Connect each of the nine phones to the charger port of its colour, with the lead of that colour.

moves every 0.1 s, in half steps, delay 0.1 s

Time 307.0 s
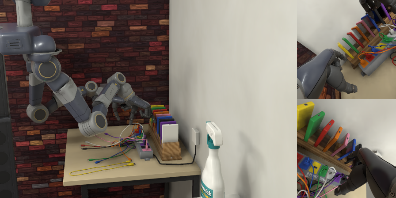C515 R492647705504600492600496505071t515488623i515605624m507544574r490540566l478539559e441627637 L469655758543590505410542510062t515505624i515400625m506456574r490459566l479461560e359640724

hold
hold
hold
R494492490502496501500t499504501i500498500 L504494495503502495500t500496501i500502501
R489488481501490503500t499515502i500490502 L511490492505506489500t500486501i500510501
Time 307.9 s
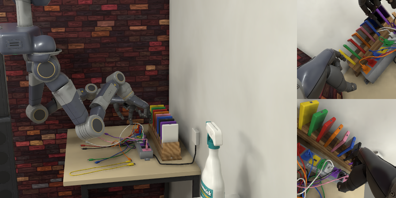C515 R488646698500600493598501518047t515505622i515591625m507544574r490540566l478539559e438630632 L474652755557582507419555522050t515497624i515408625m506456574r490459566l479461560e359640722

R477502456499468511500t501511488i501489487 L530486474515514463500t500486500i500512500
R479504457498470508500t502513492i502490491 L529486472514512462500t500489500i500512500
R480504459499470506500t501510497i501490498 L528488469513510464500t500491500i500512500
R481506462499470506500t501505499i501495500 L528488469510508465500t500492500i500512500
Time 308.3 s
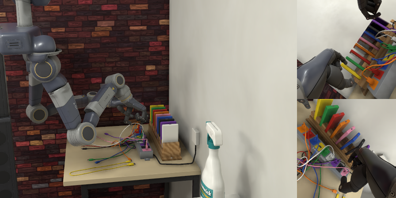C515 R483646689495599491591508541026t516519607i516575608m507544574r490540566l478539559e430634624 L481649750578562507440571538027t515482624i515423625m506456574r490459566l479461560e359640723

R482506463500470504500i501495500 L527486466507504466500t500491500i500505500
R483506465500470504500t500499500e475508479 L526486464505500467500t500497500i500505500
R485506466501470503500 L524486458501498470500t500496500
R486506469501470503500t500503500i500499500 L523486456498494472500t500498499i500506499r500500499
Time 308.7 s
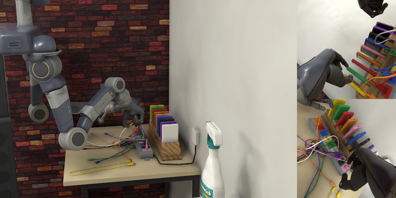C515 R480647682493599490581511558017t517524606i517569608m507544574r490540566l478539559e423637619 L487646744590543507458580543014t515473625i515433626m507456574r490459566l479461560e360640727

R488508470501472503500t500501499i500498499 L520484454493490477500t500498500i500501500r500501500
R490508471502472501500t500504499i500495499m500500498r500500498l501500499 L517484455490488480500
R489508472504470500500t500501500i500499500m499500500r501500500l501500501 L513486453485488484500
R489508472504468500500t500503499i500497499m500500499r500500499l501500500 L510486452483486490500
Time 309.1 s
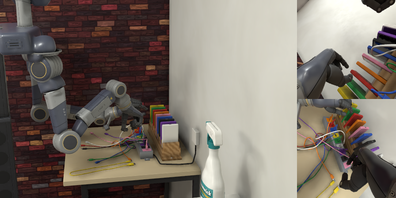C515 R477649674494599490564511576014t517525606i518566607m507544574r490540566l478539559e417638617 L493642733596525512473588538010t515471624i515436625m507456574r490460566l479461560e362640729

R491510473504468500500t500501501i499503501m500500502r500500501l500500501 L507486448480484495500r500499500
R492510474504470500500m500500501 L504488449478484500500
R492510474504468500500t500499501 L500490449478486505500
R492512474505468498500i500501500 L497490450479488508500
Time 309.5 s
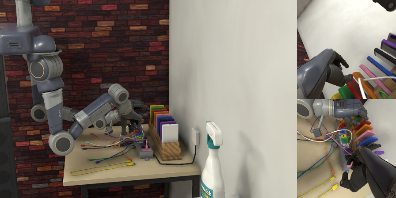C515 R476651669496600493544508589012t517528606i517566608m506543574r490540566l479539559e412639617 L495640722596523518473594522011t515471625i515436626m507456574r490460566l479461560e364640729

R493512477507468499500 L494488448481488511500
R495512478507468499500 L492488447481488516500
R498512477507468499500 L488490446482490518500
R499514479507468499500 L486492447485494522500
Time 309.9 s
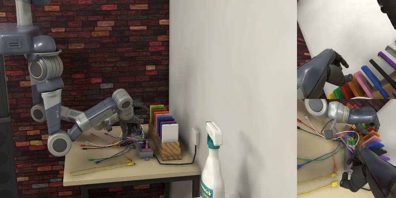C515 R475654664499600497521503598013t517527607i517567608m506543574r490540566l479539559e411639616 L495638711591534522464593505011t515471625i515436626m507456574r490459566l479461560e365640728

R501516480506468501500 L482494445491496524500
R502518481508466502500 L477494442495498529500
R506520483509468500500 L471494440500504533500
R508522484507468499500 L469494439503510535500
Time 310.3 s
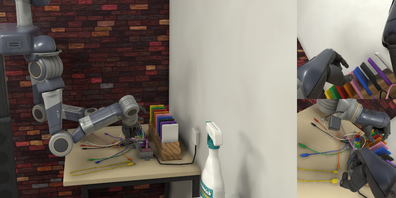C515 R475658660498600503497497600013t517527607i517567608m506543574r490540566l479539559e414638614 L491637698583551522448585496011t515471625i515436626m507456574r490459566l479461560e367640728

R512526488506468501500 L465496439510514536500
R517532493504470500500 L460498439515520538500
R521540497504472500500e543482479 L460500441519526540500
R525544503503472499500 L460502445519532538500
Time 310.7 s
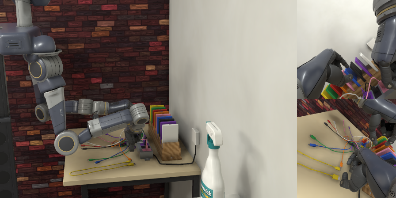C515 R478664657497600507473492596013t517527607i517567608m506543574r490540566l479539559e420636610 L483637685568571518427568507011t515471625i515436626m507456574r490459566l479461560e371640728

R520542505501480498500 L468502460518528533500
R511532505501488498500 L477500474513522524500
R503516504 L486498487507512512500
R499504502
